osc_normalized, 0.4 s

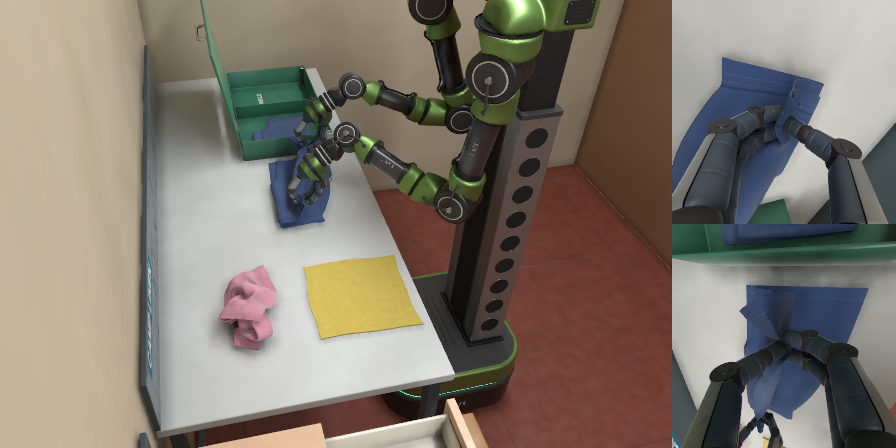R 421 -272 898, 35 -3 -93, -93 -13 -35, 0, tips 0 -5 141, 12 7 144, -12 7 144. L 486 -46 858, 35 -1 -94, 92 20 34, 0, tips 0 7 141, 12 -9 144, -12 -8 144. Base. Camera 723 1332 1953, -19 -74 -65, -97 24 1

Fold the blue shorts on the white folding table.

[0.049, 0.005, -0.001, 0.000, 0.000, 0.000, 0.99, 0.000, 0.000, 0.000, 0.000, 0.000, 0.000, 0.000, 0.000, 0.000, 0.052, 0.000, -0.003, 0.000, 0.000, 0.000, 1.00, 0.000, 0.000, 0.000, 0.000, 0.000, 0.000, 0.000, 0.000, 0.000, -0.031, 0.001, 0.000]
